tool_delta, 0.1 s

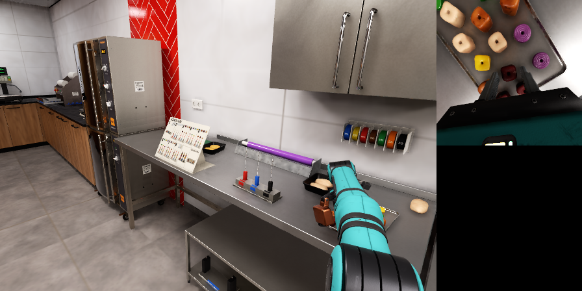R 521 566 821, 33 94 10, 30 0 -95, 46. Base. Camera 602, 0 31 95, 100 -1 0

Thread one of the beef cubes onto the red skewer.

R496501512500500500500 B500500500
